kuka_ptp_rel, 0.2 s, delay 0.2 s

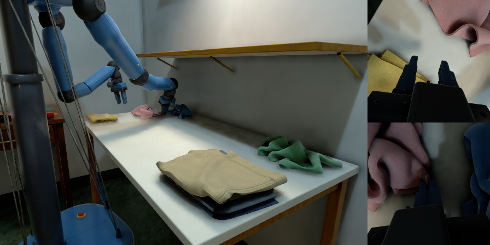R joints -17 39 45 27 -71 -67, 647 64 27, 10 49 -87, 98 -20 0, 4. L joints 3 -1 123 3 -113 17, 436 225 102, 17 -3 -99, 31 -95 9, 40. Torso joints 662. Base. Camera -328 -1122 350, 68 69 -25, 72 -70 0

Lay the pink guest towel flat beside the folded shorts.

R: PTP_REL {A1 1.10, A2 -2.69, A3 5.96, A4 -0.16, A5 -3.42, A6 0.54}
R: GRIP(0.0)
L: PTP_REL {A1 0.05, A2 0.02, A3 -0.05, A4 0.03, A5 0.02, A6 -0.04}
